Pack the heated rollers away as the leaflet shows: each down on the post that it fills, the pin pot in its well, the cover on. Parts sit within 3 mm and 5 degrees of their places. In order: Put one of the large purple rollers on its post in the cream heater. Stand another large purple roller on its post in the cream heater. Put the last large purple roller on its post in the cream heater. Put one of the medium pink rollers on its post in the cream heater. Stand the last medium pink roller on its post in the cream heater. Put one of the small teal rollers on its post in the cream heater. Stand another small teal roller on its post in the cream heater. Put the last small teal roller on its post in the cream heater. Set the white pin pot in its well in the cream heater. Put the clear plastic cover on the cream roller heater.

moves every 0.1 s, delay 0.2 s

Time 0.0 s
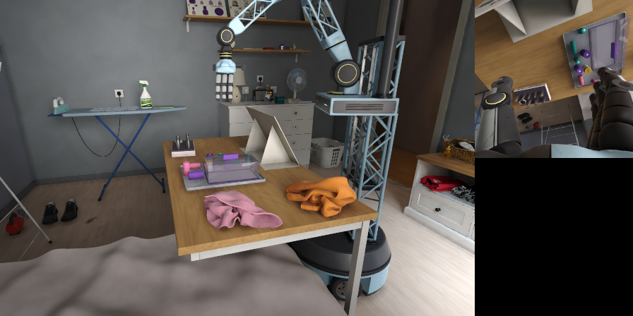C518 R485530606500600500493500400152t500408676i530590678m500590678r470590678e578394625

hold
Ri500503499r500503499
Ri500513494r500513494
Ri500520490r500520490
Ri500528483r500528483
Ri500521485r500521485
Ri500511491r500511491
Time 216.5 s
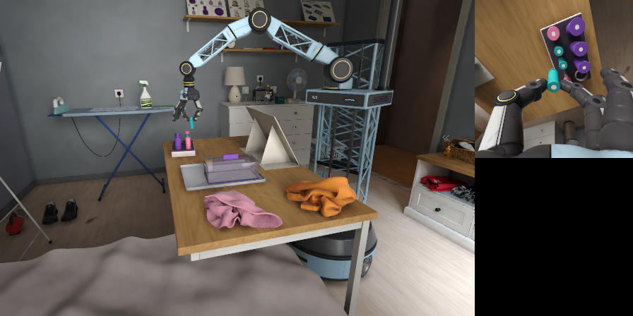C518 R429567650501600500402501518019t500477675i530594677m500520677r470600675e528439646

R492510507
R497504502
R499501500500500501500
hold
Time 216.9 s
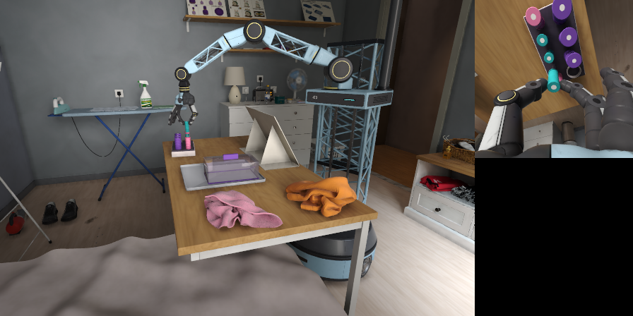C518 R421574656501600500402501518019t500478675i530594677m500520677r470600675e523450649

hold
R501503500501500502500
R502506500502500503500
R502508500502500502500
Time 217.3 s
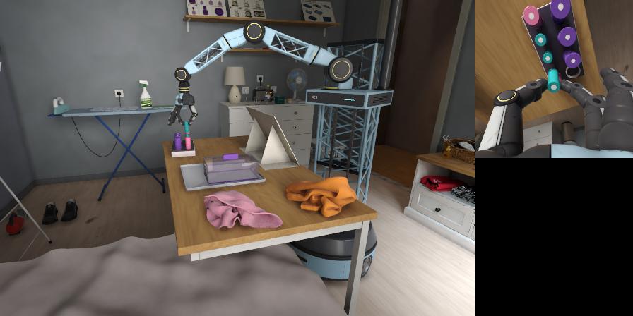C518 R421574656500600500402500518019t500478675i530594677m500520677r470600675e523450649

R500508499
R500510499
R500511499
R501514500
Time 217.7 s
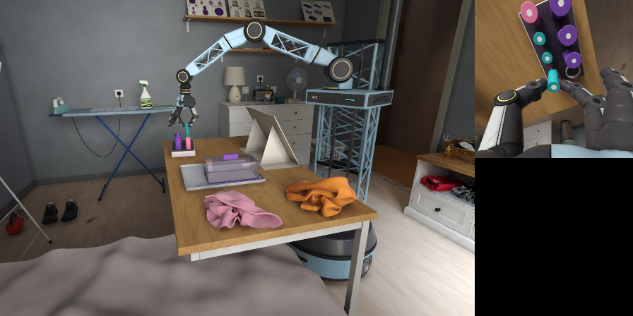C518 R421577656498600502402497518019t500478675i530594677m500520677r470600675e523449648

R500517500
R500521500
R500522500
R500520500
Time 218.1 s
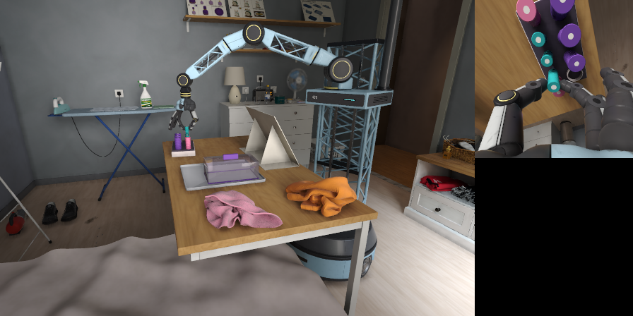C518 R421582656498600502402497518019t500478675i530594677m500520677r470600675e521453648

R500514500
R500507500
hold
R500500500
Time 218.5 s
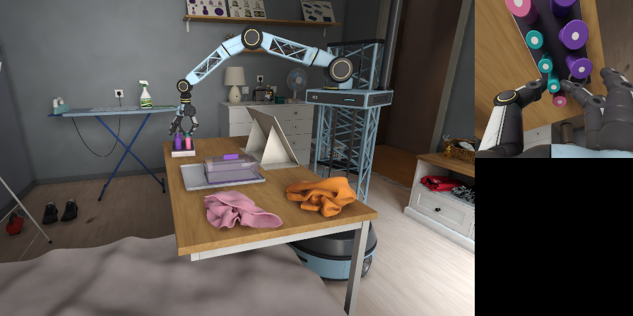C518 R421590656498600502402498518019t500477675i530594677m500520677r470600675e520458648

hold
hold
Rt500506498m500491497
Rt500499500m500499500
Rm500501500
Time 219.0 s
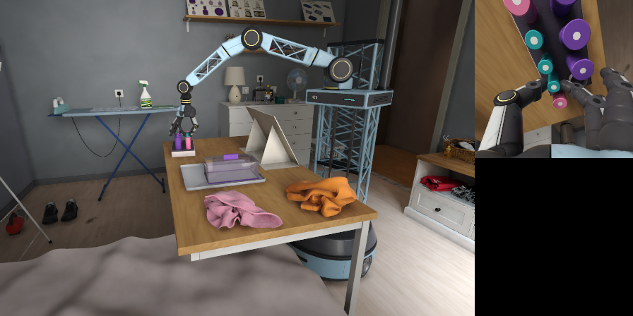C518 R421591656498600502402497518019t500477675i530594677m500520677r470600675e520458648

hold
Rt500499500m500501500
hold
Rt500496500m500503500
Rt500496500
Ri500506497m500503500r500505497
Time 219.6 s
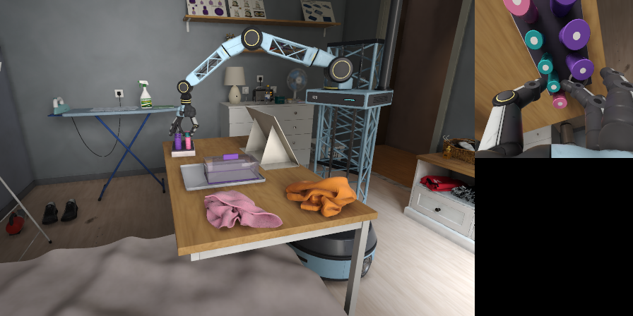C518 R421591656498600502402497518024t500475675i530594677m500522678r470600675e520458648

Ri500516491m500503500r500514491
Ri500520489r500515490
Ri500520488r500515489
R500498500t500499500i500514490r500512491
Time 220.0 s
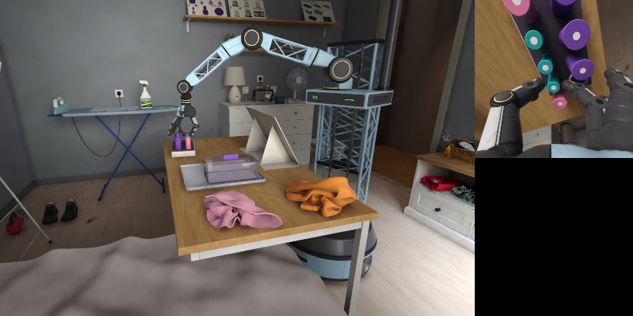C518 R421591656498600502402497518031t500471675i530604671m500526678r470608670e520458648

R500495500i500509492m500501500r500509493
R501488497500498500500i500506495
R503479492501495499500r500503498
R508476480503492499500
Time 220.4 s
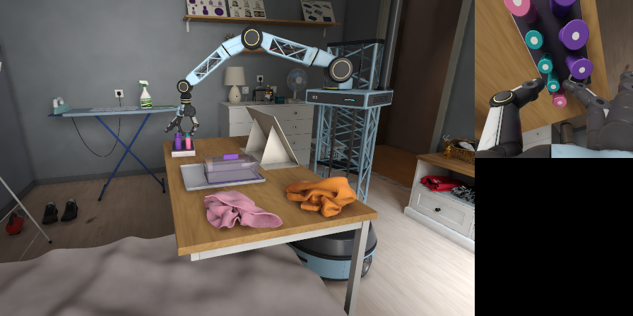C518 R421590656498600502402497518033t500471675i530622660m500527678r470623659e520458648

R515478465504488499500e510472479
R520486452505485499500e511472472
R522493446505485499500
R523500445504486499500r500502498
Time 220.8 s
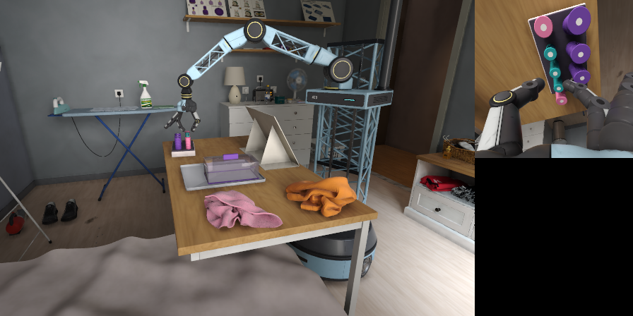C518 R426581647498600506400498504034t500471675i530624657m500527678r470623658e523449644

R523503445504487499500
R523504446504488500500
R523506445504488500500
R523508445504488500500
